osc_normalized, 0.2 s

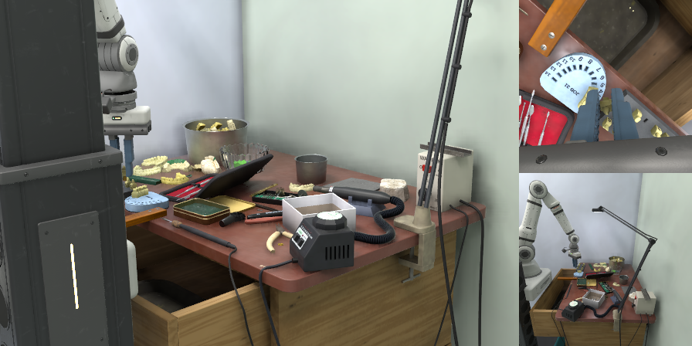R 228 -283 77, 0 0 -100, 62 79 0, 11. Base. Camera -1098 339 469, 78 -56 -27, -58 -81 -2

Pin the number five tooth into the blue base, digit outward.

[-0.070, 0.010, -0.043, 0.008, 0.008, -0.210, 1.00, 0.000, 0.000, 0.000]
